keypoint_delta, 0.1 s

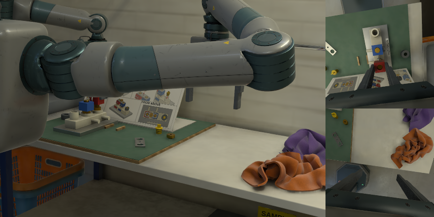R 143 275 1298, 0 100 0, 86 0 -51, 128. L -226 375 1787, 0 100 0, -86 0 51, 38. Base. Camera 495, 1 23 97, 100 -4 0

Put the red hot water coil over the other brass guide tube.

R500500500500500500500500500 L499507499533500482469500520
